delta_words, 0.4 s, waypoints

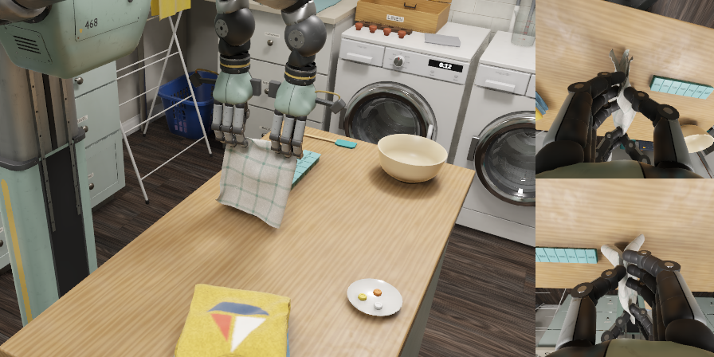R 77 530 1049, -4 100 2, -35 0 -94, 0, tips 0 -7 143, 23 6 145, 0 11 147, -23 6 145. L -35 532 1090, 4 100 -1, 35 0 94, 2, tips 0 7 143, 23 -7 145, 0 -13 146, -23 -8 145. Base. Camera 708, 3 50 87, 100 -6 0

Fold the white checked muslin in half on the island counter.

R right 1 down 1 near 1 tipaway 4 tipright 1t500505498i500500500m500494498r500500500 L near 1 tipaway 4 tipright 2 close 2t500497498i500500500m500506498r500501499 B500500500
